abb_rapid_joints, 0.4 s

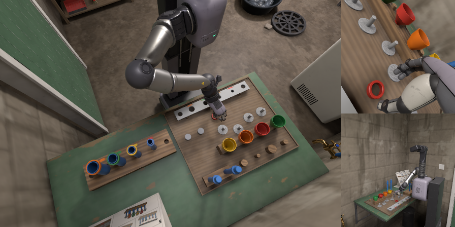R joints 116 52 37 138 -148 -55 99, 398 -104 68, 0 0 -100, 99 17 0, 51, tips 13 7 105, 20 71 105, 5 71 105, -8 34 55. Torso joints 814. Base. Camera 570 -426 869, -33 15 -93, 49 87 -3
MoveAbsJ [115.8,52.2,37.4,138.3,-148.2,-54.9,98.9], vmax, fine, tool0;
g_MoveTo 51.5;
Set_thumb [12.8,7.1,104.5];
Set_index [19.8,71.2,105.4];
Set_middle [5.1,71.2,105.1];
Set_ring [-8.1,34.0,55.0];
Set_torso [814.2];
Set_base [0.0,0.0,0.0];

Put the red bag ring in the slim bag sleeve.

MoveAbsJ [114.2,51.7,37.5,137.8,-149.9,-54.9,99.9], vmax, fine, tool0;
g_MoveTo 51.8;
Set_thumb [12.7,7.4,104.5];
Set_index [19.8,71.4,105.4];
Set_middle [5.1,71.3,105.2];
Set_ring [-8.1,34.0,55.1];
Set_base [0.1,0.0,0.0];
